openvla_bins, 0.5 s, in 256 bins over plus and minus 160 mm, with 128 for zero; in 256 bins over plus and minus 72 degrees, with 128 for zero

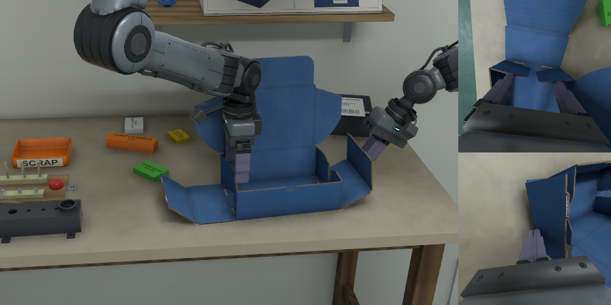R 302 19 1441, -52 78 36, -84 -37 -40, 1. L 17 29 1357, -2 88 48, -19 -48 86, 84. Base. Camera 746, 2 -88 -47

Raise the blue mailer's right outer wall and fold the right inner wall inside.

93 110 108 149 140 125 121 128 128 128 128 128 128 234 128 128 128
